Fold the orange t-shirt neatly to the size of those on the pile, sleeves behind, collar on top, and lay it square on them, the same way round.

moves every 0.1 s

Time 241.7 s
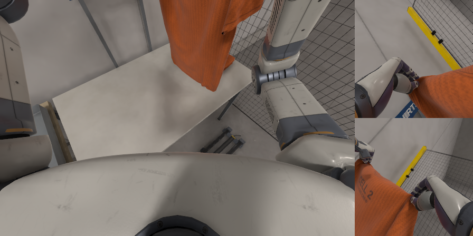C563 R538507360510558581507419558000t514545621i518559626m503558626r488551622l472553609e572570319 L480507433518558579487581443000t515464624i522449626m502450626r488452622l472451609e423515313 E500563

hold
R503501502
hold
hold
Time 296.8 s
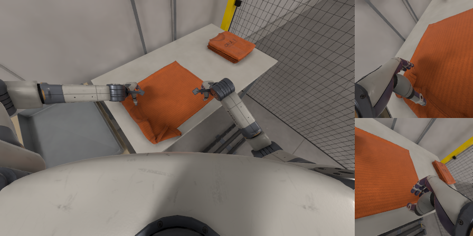C563 R539643357499600506493494600031t515524624i521569625m504570625r487570621l473572609e588623267 L437650363501599510499510401096t515511624i521396625m504396625r488395622l472397603e377562292 E500563

R526499518499504499500 L512501497
R524499518499503499500 L511501497497500500500
R523500517499503500500 L511502497497500500500
R521499515499503500500 L510501497
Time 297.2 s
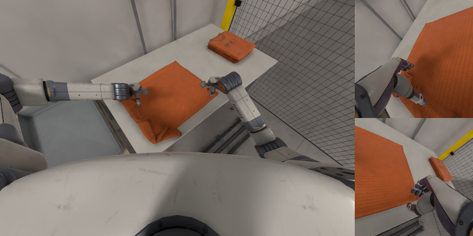C563 R549642364499600504497496600031t515524624i521569625m504570625r487570621l473572609e591620270 L442651361501600506499506400096t515511624i521396625m504396625r488395622l472397603e380562295 E500563

R520500514499503500500 L509501498498500500500
R519499513499502499500 L508501497498500500500
R517500512499502499500 L508501498498500500500
R514500510 L507501498498500500500
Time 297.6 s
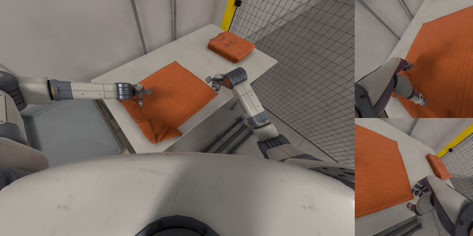C563 R556642369500600502500498600031t515524624i521569625m504570625r487570621l473572609e593618273 L445651360501600504499504400096t515511624i521396625m504396625r488395622l472397603e382562297 E500563

R508500506500501500500 L504501499
hold
R500500500
hold
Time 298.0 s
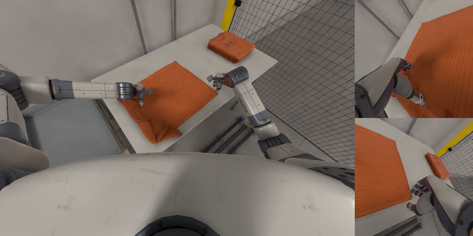C563 R557642370500600503501497600031t515524624i521569625m504570625r487570621l473572609e593617273 L446651360501600503499503400096t515511624i521396625m504396625r488395622l472397603e382562298 E500563

hold
B501498503
B506492510
B512485520
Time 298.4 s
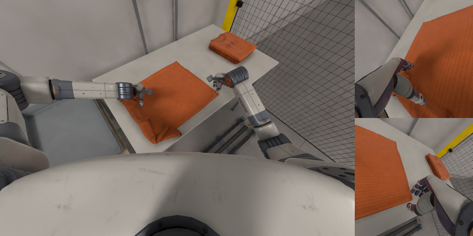C563 R558642371501600503501497600031t515524624i521569625m504570625r487570621l473572609e593617273 L446651360501600503499503400096t515511624i521396625m504396625r488395622l472397603e383562299 E500563

B518476530
B523469539
B529461547
B531455555
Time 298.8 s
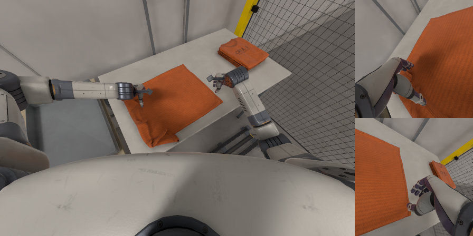C563 R557642370501600503501497600031t515524624i521569625m504570625r487570621l473572609e592617270 L446651360501600503499503400096t515511624i521396625m504396625r488395622l472397603e382562298 E500563

B532448561
B532443565
B532438568
B529436569
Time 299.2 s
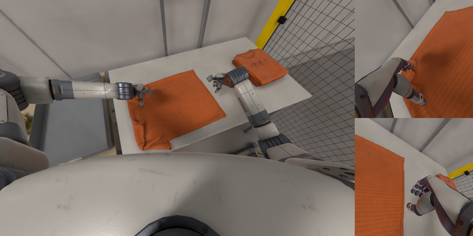C563 R557642370501600503501497600031t515524624i521569625m504570625r487570621l473572609e591617270 L446651360501600503499503400096t515511624i521396625m504396625r488395622l472397603e381562299 E500563

B525435569
B521435568
B517438564
B513442559
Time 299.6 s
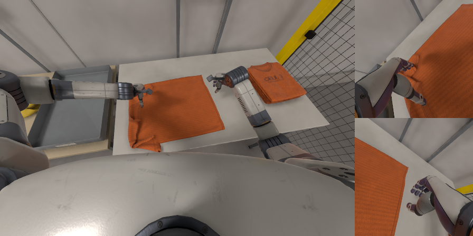C563 R557642370500600502501498600031t515524624i521569625m504570625r487570621l473572609e591617271 L446651360501600503499503400096t515511624i521396625m504396625r488395622l472397603e380562299 E500563

B509449552
B506455546
B503464537
B501473528
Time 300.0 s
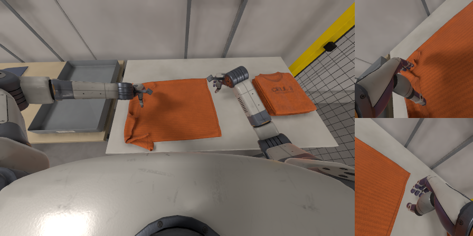C564 R557643370500600502501498600031t515524624i521569625m504570625r487570621l473572609e591617272 L446651360501600503499503400096t515511624i521396625m504396625r488395622l472397603e381562298 E500563

B501483518
B501493508
hold
hold
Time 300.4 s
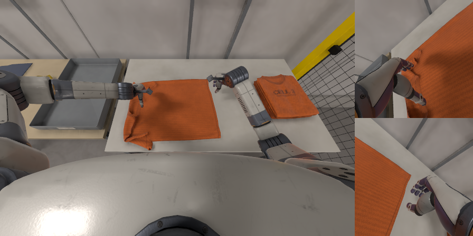C564 R557642370500600503501497600031t515524624i521569625m504570625r487570621l473572609e593617273 L446652360501600503499503400096t515511624i521396625m504396625r488395622l472397603e382562297 E500563

hold
hold
hold
hold
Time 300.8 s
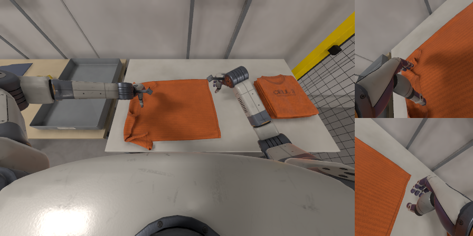C563 R557642370500600503501497600031t515524624i521569625m504570625r487570621l473572609e593617273 L446651360501600503499503400096t515511624i521396625m504396625r488395622l472397603e382562297 E500563

hold
hold
hold
hold
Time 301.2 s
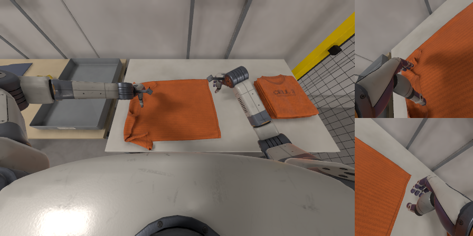C563 R557642370500600503501497600031t515524624i521569625m504570625r487570621l473572609e593617273 L446651360501600503499503400096t515511624i521396625m504396625r488395622l472397603e382562298 E500563

L505507499
L509514498
L510518497
L509517498
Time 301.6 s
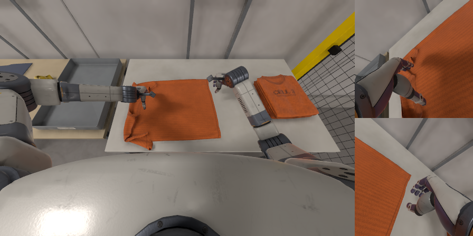C563 R557642370500600503501497600031t515524624i521569625m504570625r487570621l473572609e593617273 L449657359501600503499503400096t515511624i521396625m504396625r488395622l472397603e385566299 E500563

L507517498
L505516497
L500516497
L497516498e503508500
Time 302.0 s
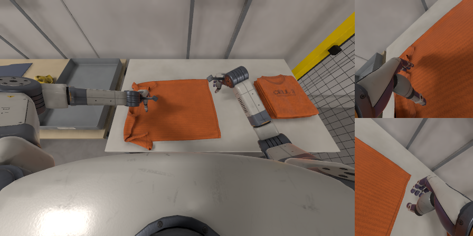C563 R557642370500600503501497600031t515524624i521569625m504570625r487570621l473572609e593617273 L450663358501600503499503400096t515511624i521396625m504396625r488395622l472397603e387570300 E500563

L493516497e501506499
L490514498
L487513498
L485512498
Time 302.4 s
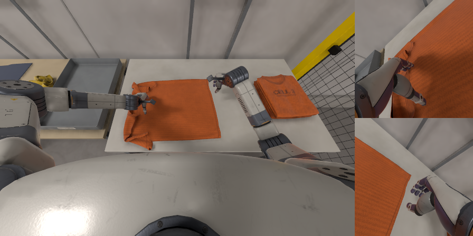C563 R557642370500600503501497600031t515524624i521569625m504570625r487570621l473572609e593617273 L446669357501600503499503400096t515511624i521396625m504396625r488395622l472397603e386573298 E500563

L483507498
L483502498
L482500499
L482500499
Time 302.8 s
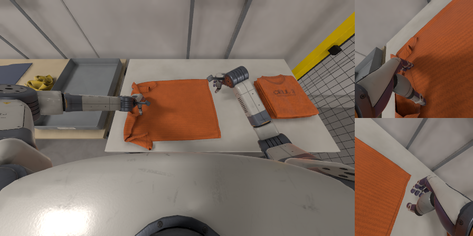C563 R557642370500600503501497600031t515524624i521569625m504570625r487570621l473572609e593617273 L439670357501600503499503400096t515511624i521396625m504396625r488395622l472397603e383573295 E500563

L482500500e493493495
L482500500e492492494
L482500500
L481500500
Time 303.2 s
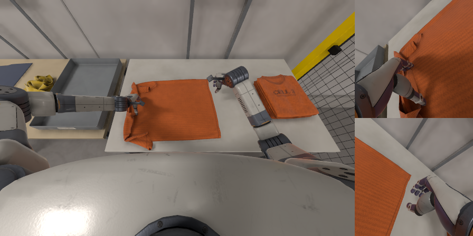C563 R557642370500600503501497600031t515524624i521569625m504570625r487570621l473572609e593617273 L432670356501600503499503400096t515511624i521396625m504396625r488395622l472397603e380570292 E500563

L480500500
L481500500
L482500499
L482500499
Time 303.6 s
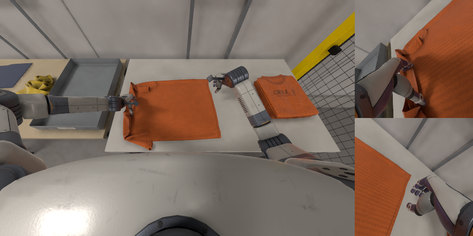C563 R557642370500600503501497600031t515524624i521569625m504570625r487570621l473572609e593617273 L424670356501600503499503400096t515511624i521396625m504396625r488395622l472397603e376569289 E500563

L482500500
L482500500
L482500500
L482500499500499501500
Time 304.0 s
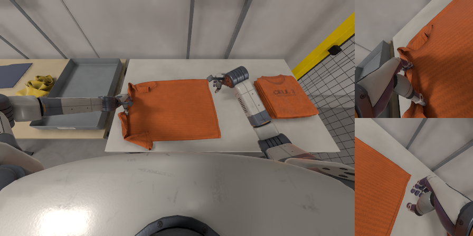C563 R557642370500600503501497600031t515524624i521569625m504570625r487570621l473572609e593617273 L417670356501600503499503400096t515511624i521396625m504396625r488395622l472397603e374568285 E500563

L483500499e496494496
L482500499
L482500500
L481500499
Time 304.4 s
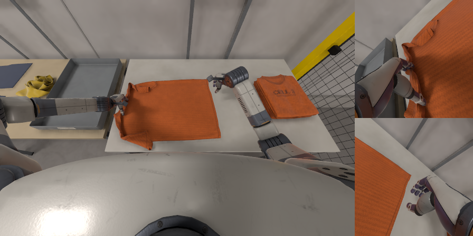C563 R557643370500600503501497600031t515524624i521569625m504570625r487570621l473572609e593617273 L409670356500600503500503400096t515511624i521396625m504396625r488395622l472397603e372566283 E500563

L480500499
L480500499
L481497499
L482494499
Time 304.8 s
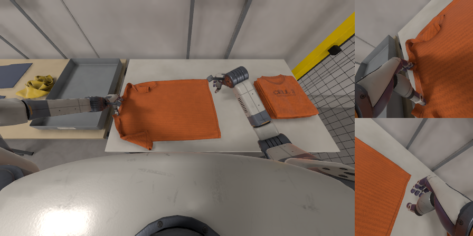C563 R557643370500600503501497600031t515524624i521569625m504570625r487570621l473572609e593617273 L402670356500600503500503400096t515511624i521396625m504396625r488395622l472397603e370565280 E500563

L486492500
L488491500
L493488501
L496485501
